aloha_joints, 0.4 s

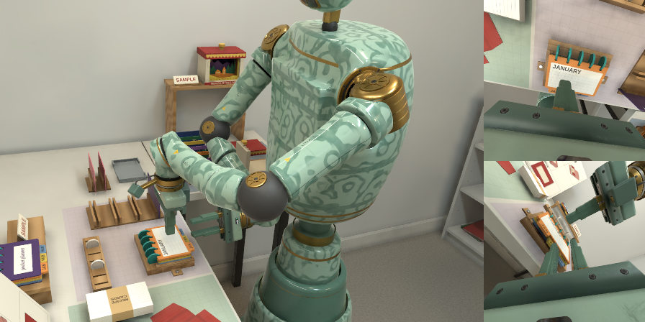R joints 46 4 -124 88 2 -132 -89, 366 22 856, 99 12 -3, 7 -27 96, 24. L joints 68 20 -83 92 99 -107 -71, 440 58 888, -1 0 -100, 8 -100 0, 0. Torso joints 376. Base. Camera 628 980 1546, -33 -83 -44, -94 33 8
[1.186, 0.349, -1.457, 1.604, 1.728, -1.860, -1.237, 0.00, 0.808, 0.063, -2.169, 1.538, 0.043, -2.301, -1.547, 0.22, 0.376, 0.000, 0.000, 0.000]

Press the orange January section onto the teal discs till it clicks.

[1.110, 0.255, -1.469, 1.471, 1.605, -1.777, -1.301, 0.00, 0.891, 0.312, -2.085, 1.848, 0.000, -2.136, -1.308, 0.22, 0.376, 0.000, 0.000, -0.001]
